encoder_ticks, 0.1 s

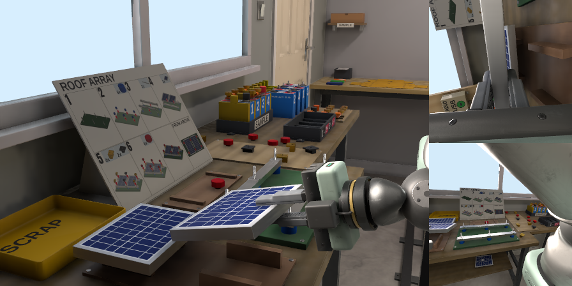R joints -4 53 -20 103 -76 62 61, 515 -310 929, -12 -96 -26, 4 26 -96, 18. Torso joints 533. Base. Camera 1119 -126 1197, -88 -39 -26, -40 91 -1
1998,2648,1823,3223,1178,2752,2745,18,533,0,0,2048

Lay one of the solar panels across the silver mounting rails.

2030,2631,1831,3230,1268,2816,2722,0,534,0,0,2048
